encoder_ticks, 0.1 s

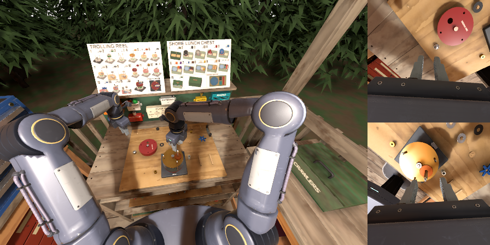R joints -14 33 23 97 -31 68 1, 424 -30 196, 0 0 -100, 77 -64 0, 47. L joints 1 38 1 71 -22 72 -33, 564 263 184, 0 0 -100, -64 -77 0, 21. Torso joints 566. Base. Camera 54 -10 723, 71 -10 -70, -14 -99 0
1888,2428,2309,3149,1693,2818,2054,47,2063,2480,2064,2861,1795,2864,1672,21,566,0,0,2048

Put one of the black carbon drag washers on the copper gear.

1905,2473,2296,3065,1684,2847,2004,47,2063,2481,2064,2859,1795,2865,1672,21,566,0,0,2048
